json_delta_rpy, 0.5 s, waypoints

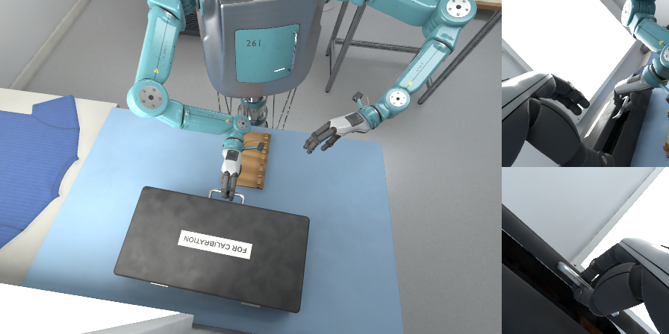R 517 -192 957, 69 -27 -67, 63 -24 74, 0, tips 16 48 121, 22 54 125, 4 50 123. L 468 71 1078, 16 -57 -81, -21 78 -59, 70, tips 15 -5 124, 21 -89 125, 4 -89 126. Base. Camera 802 -209 1683, -45 12 -89, 20 98 3

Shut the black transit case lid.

{"right": {"position": {"x": -5.8, "y": 0.4, "z": -12.3}, "rotation": {"roll": 0.0, "pitch": -0.3, "yaw": 0.3}, "thumb": {"thumb_x": 3.6, "thumb_y": 22.5, "thumb_z": -12.6}, "index": {"index_x": -3.0, "index_y": -20.6, "index_z": -10.0}, "middle": {"middle_x": 0.6, "middle_y": -5.4, "middle_z": -2.6}}, "left": {"position": {"x": -1.0, "y": -0.3, "z": 0.1}, "grip": 0.72, "thumb": {"thumb_x": -0.1, "thumb_y": -0.3, "thumb_z": 0.0}, "index": {"index_x": 0.0, "index_y": -0.2, "index_z": 0.0}, "middle": {"middle_x": 0.0, "middle_y": -0.2, "middle_z": 0.0}}}
